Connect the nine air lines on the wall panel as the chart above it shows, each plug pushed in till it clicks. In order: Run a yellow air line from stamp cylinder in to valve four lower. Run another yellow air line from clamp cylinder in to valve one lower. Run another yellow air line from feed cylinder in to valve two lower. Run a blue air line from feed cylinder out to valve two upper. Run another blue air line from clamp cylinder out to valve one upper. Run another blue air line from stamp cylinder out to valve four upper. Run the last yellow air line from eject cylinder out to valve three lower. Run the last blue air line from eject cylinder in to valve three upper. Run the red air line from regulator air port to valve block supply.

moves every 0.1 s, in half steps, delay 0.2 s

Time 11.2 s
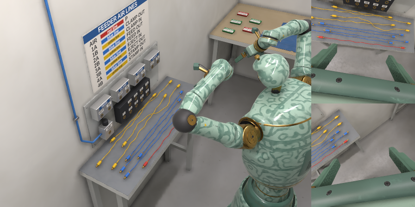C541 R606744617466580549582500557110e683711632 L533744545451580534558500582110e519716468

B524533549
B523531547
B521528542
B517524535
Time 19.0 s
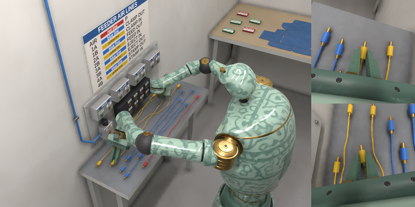C541 R506821639520576561595500469013e561756617 L438822509469577444413500549013e483755478

R513444488496470505500 L513440527503538497500
R506450492496468505500 L521450524503538497500
R506450492495466507500e549478533 L524452521503538497500
R506452492495468507500 L525452523503538497500
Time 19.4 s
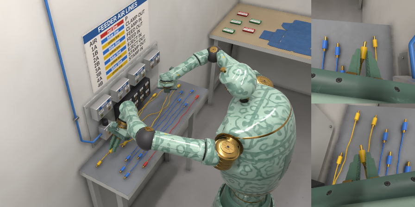C541 R510807635504578562599504490013e571744625 L438807516456578455428500570013e484745474

R505452493495468507500 L525450523505538498500
R503452493493468506500 L525450523505538498500
R505452489493468506500 L526452526503538497500
R504456484495468507500 L534450538503538497500
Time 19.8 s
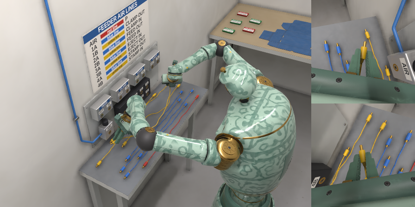C541 R511797634485580558599508514013e582739632 L443797521447580472451499587013e485738467

R502460479494468508500 L540448549503538497500e507480494
R499470471494470508500 L549448565503538499500e506482511
R495478465493470508500 L556450579504536502500
R492484462492472510500 L561454588504532502500
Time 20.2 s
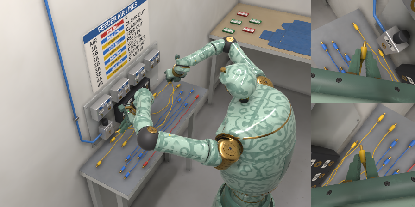C541 R511788630467581549592515537013e592736636 L450786530443582489477498597013e487732463

R493488460492474510500 L561456588502530501500
R491488458494476508500 L561456588502530501500
R492488456494476508500 L563454589504530502500
R492488456493476508500 L563454589504530502500
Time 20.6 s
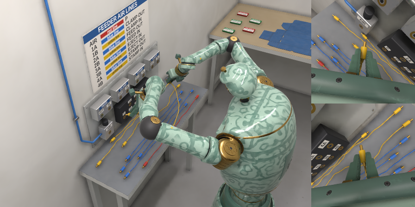C541 R509785622454581536581522554013e597737639 L463776549442581504501496600013e489727472

R493486458492474510500 L563454589504530502500
R491488458492474510500 L561454590504530502500e522494557
R490492461494476510500 L561456590504530502500e527494561
R479508472494478510500 L554466596504528502500e532496565
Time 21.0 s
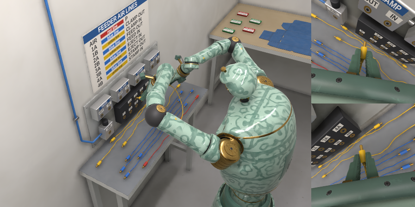C541 R508782612443579523568530567013e599739640 L477767568443580519523494597013e494722484

R469526487495478511500 L544474602505526504500e535504573
R454552507497482514500 L527492604507524505500
R442574526497488514500 L511508600507520505500
R444578531499492513500 L496520585505514504500
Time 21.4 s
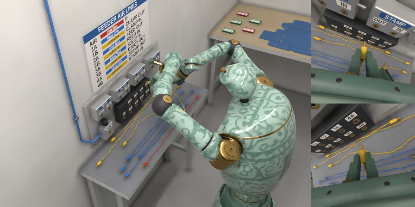C541 R502786608434575510554537575013e599744641 L487760589447579531542493590013e501722499

R454572529501494509500 L488526571505508504500
R466556521500498506500 L484530550503504503500
R476542516 L481528531
R488524508 L486518514
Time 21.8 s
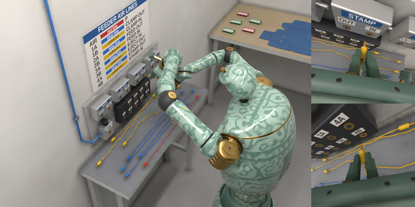C541 R491802614429570505547542578013e596756642 L487765607449577538551492586013e507728512

hold
hold
hold
hold
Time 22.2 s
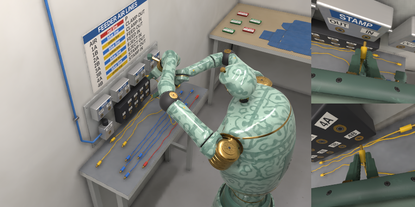C541 R488806615428569505546543578013e594760641 L485768610448576538551492586013e508732516

hold
hold
L499498497
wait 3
L504502502500502500500
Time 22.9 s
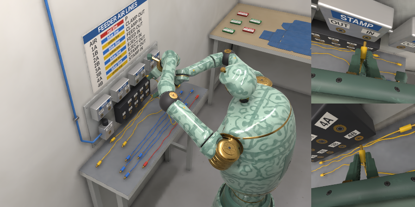C541 R488806615428569505547543578013e594760641 L484768609448576538551492586013e508732515

R500498500 L504506502
R490498504 L498504504
R480498507501502498500 L489500506
R481500510 L485500509
R484500508 L486500507
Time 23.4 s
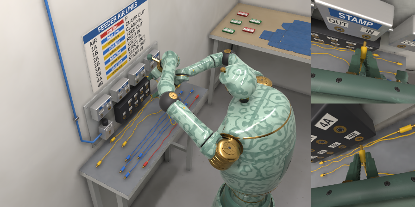C541 R488806616428569505547543578013e594760641 L484769610448576539552492585013e508733516

R485498509 L488498508
R488498508499500502500 L486498507502500501500
R489500506 L489500506
hold
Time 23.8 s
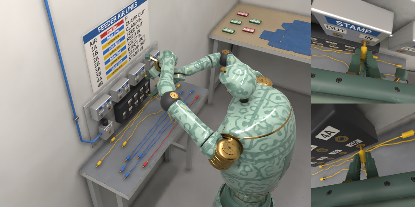C541 R484806618429570506548542577013e590760639 L482769612448576539552492585013e510734518

hold
hold
R491500505501502503500 L491500505501500503500
R485500509503502503500 L484502508
R480502511503502503500 L480502511503500503500
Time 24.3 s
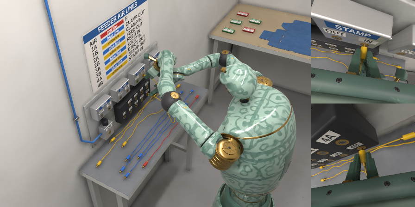C541 R483806618428570506548543577013e590760639 L480769612449576539552491585013e510735518

R474502515502502505500 L477502514
L480502511502500505500
hold
hold
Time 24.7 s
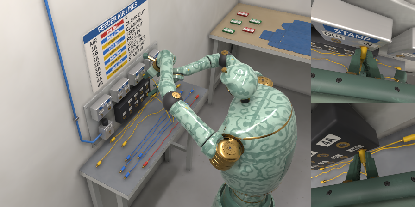C541 R481806619428569507548542577013e589761639 L479769613448576539552491585013e511736520

R491500505500500500500 L491502505502500501500
R499500502499498497511 L497500501501502498511
L498500499499502497500
R500500500 L497500501500500500500
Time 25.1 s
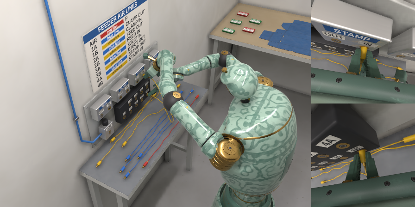C541 R481806619428569507548542577013e589760639 L479769613448576539552492585013e511736520

L497500501
hold
hold
R505496498 L504496495
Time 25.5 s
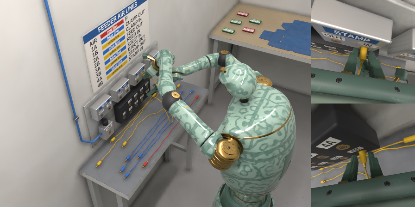C541 R481806619429570506548542577024e589760639 L479769613449577539552492585024e511735520

R521488491 L512490486
R541476484501502498500 L522482472500498500500
R563462472503508493500 L528476447499492497500
R579450461506514490500 L528474421495486496500
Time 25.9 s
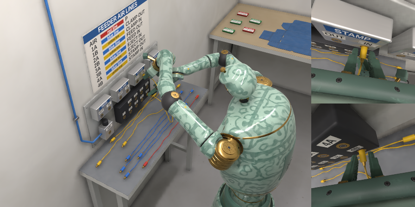C541 R483805619428570506548542577024e590759639 L480769612449577539552492585024e510734518

R585446457508518486500 L520478404493480495500e470464442
R585450466509522484500 L512486401492474493500e475468444
R576466494508526481500 L497500408492470493500
R563482526506532481500 L484514413493468495500
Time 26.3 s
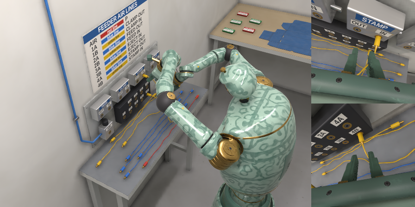C541 R498795612434574515557536574024e596751641 L485764598447578532544492590024e504726507

R546502551505536483500 L469526422495466496500
R534512566506536485500 L460534429495466496500
R528518574506536485500 L458538433494466498500
R530516575506536485500 L459538436494466498503
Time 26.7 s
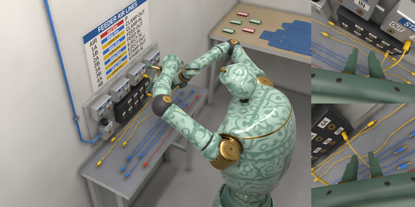C541 R512791615448580531576525561024e598743641 L482766579444581517522494597024e500723498

R531516573506536485500 L460536434496466498500
R529516572506536485500 L460536434496466498500e481516477
R529516572506536485500 L461536437496466498500e482518480
R528516570505536487500 L461540441496468498500e483522484
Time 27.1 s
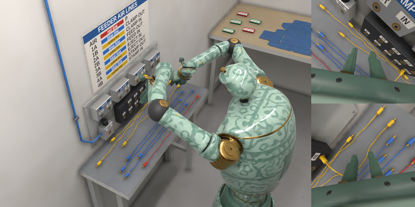C541 R518795631467583546591515539024e599741641 L472774565443582501497497600027e496724492

R525518564505536487500 L465544449496468500500
R521520558505536489500 L468550457496466500500
R516526550506536492500 L471554466497466503500
R512530539507536494500 L474560474497468503500
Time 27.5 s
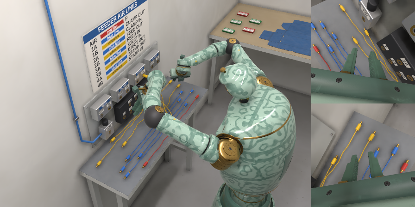C541 R523799647489583554599504514024e597741640 L464783553445582485473499596027e492729488

R506532533508536497500 L476566479496468505500
R503534529507538499500 L476568484496468505500
R504534528507538499500 L477570488496468505500
R503534525507536499500 L479570489496468505500
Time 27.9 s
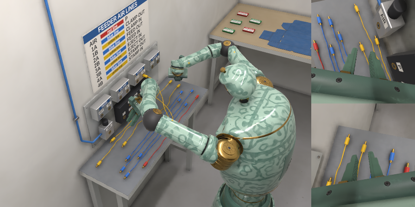C541 R526806656509581558599499486024e590744638 L458796547449581470450501587027e491736492

R504534523507536499500 L479568487498468506500
R504532523507534499500 L481562488498470506500
R501526518504528500500 L487548490498478504500
R502518512504520500500 L492532494499486502500
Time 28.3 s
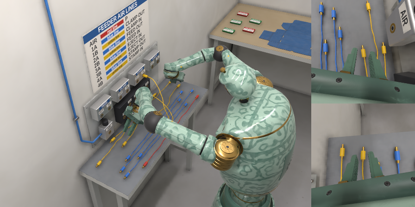C541 R526814662526578557591499459024e581749634 L453811544455578456431501572027e492747500

R502508505 L497516497499494502500
hold
hold
L500498500
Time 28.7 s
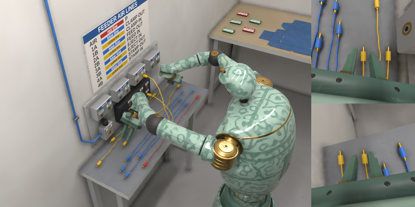C541 R526818665535576554584500445024e576754631 L450819543460577450422500563027e493754504

hold
R500500500 L500500500
R502512501500504500500 L499514502
R502528501500506500500 L496528505
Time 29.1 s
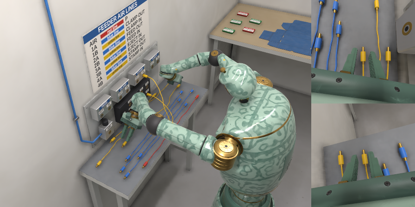C541 R526818665535576554584500446024e576754631 L450819543459576450422500563027e493754504

R500534500 L496534505
R500530500499502502500 L497528503
R500522500499502502500 L500524500
R501518498 L500518500
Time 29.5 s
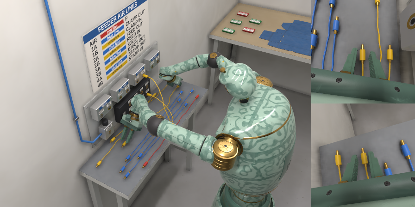C541 R526823665537576553582500443024e574757630 L450824544459576450422500563027e494758506

R501510498 L500512500
hold
hold
R500500500
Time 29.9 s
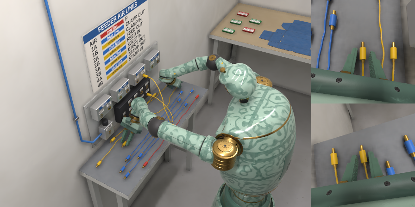C541 R526827665537577553582500443024e574760630 L449828544459576450422500563027e495761507

R500500500500500500476 L500500500500498500473
hold
hold
hold
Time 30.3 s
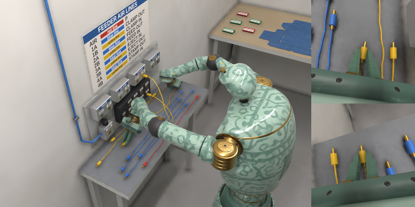C541 R526827665537577553582500443013e574760630 L449828544459576450422500563013e495762507

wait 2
R511478494500498500500 L512478492500502500500
R527458487500496500500 L525456482500504500500e477460460
R548446477500492500500 L544440466500508500500
R567450467500488500500 L563442452500512500500
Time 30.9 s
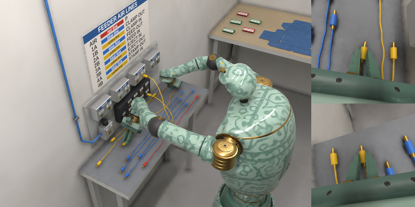C541 R527826665536577553582500443013e575759631 L450827543459576450422500563013e494760506

R580468457501486498500 L581462445500512500500
R588484449499488497500e578478532 L593482443499510497500
R589492446498488499500 L597492442499508497500
R590492444498488499500 L599492443498510499500
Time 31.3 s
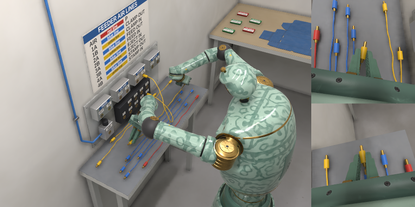C541 R540817658531577556587501451013e589748638 L462817535455576454428499569013e488748492

R591492442499488497500 L600490441498510499500
R583486445498488499500 L592486445498512499500
R550464458495480502500 L561466462502518494500
R513442469491470507500 L528442484504526491500
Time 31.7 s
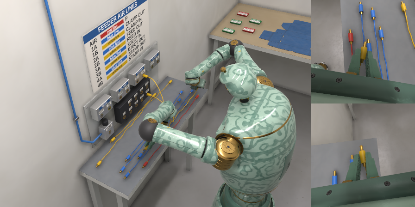C541 R559815647525577559592500460013e605745643 L483815523451577458434499575013e487742484

R486428477488466508500 L503428499505530489500
R474426485488466508500 L488424508505530487500
R469424487487464510500 L482422512507530488500
R467424486487464510500 L485424511507530488500
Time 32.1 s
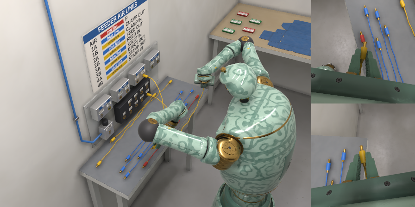C541 R563804639510581558598503479013e617740644 L491804518449580469448500586013e487734475

R467424485487466510500 L485424511506530490500
R464426483487466510500 L484424513506530490500
R453430472487464510500 L482428517507530492500
R444438458488464513500 L480432522507530494500
